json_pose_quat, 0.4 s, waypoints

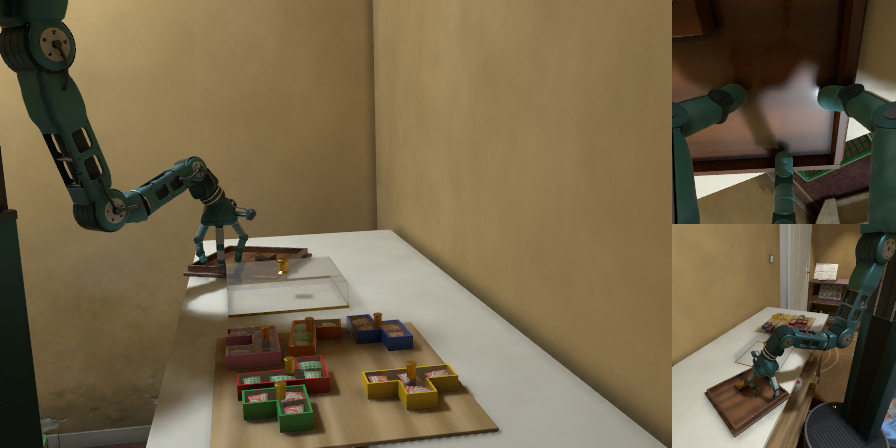R 513 -23 832, 1 0 -100, -95 32 -1, 74, tips 0 -44 152, 35 20 152, -45 26 154. Base. Camera -682 -1173 1214, 82 55 -18, 55 -83 -3
{"arm": {"position": [0.513, -0.023, 0.832], "rotation": [0.003, -0.585, 0.811, -0.001], "gripper": 0.074, "thumb": [0.000, -0.044, 0.152], "index": [0.035, 0.020, 0.152], "middle": [-0.045, 0.026, 0.154]}, "base": [0.000, 0.000, 0.000]}

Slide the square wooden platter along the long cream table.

{"arm": {"position": [0.513, -0.021, 0.855], "rotation": [0.001, -0.592, 0.806, -0.003], "gripper": 0.078, "thumb": [0.000, -0.043, 0.152], "index": [0.041, 0.024, 0.153], "middle": [-0.043, 0.025, 0.154]}}
